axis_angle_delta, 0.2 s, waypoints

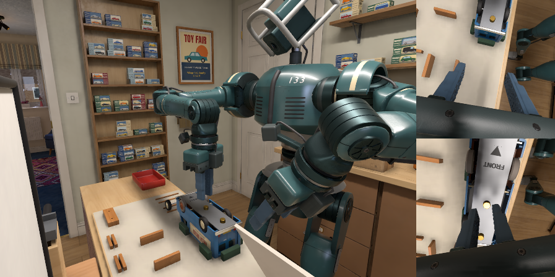R 422 -7 127, 1 -1 -100, -97 -25 -1, 21. L 447 212 166, -6 -57 -82, -99 13 -1, 60. Base. Camera 773 432 390, -63 -75 -21, -76 64 -2

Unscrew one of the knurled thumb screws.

right position: -0.1 0.2 -1.9; rotation: 0.53 0.85 0.00 0.5
left position: 0.0 0.0 0.0
base: 0.0 0.0 0.0
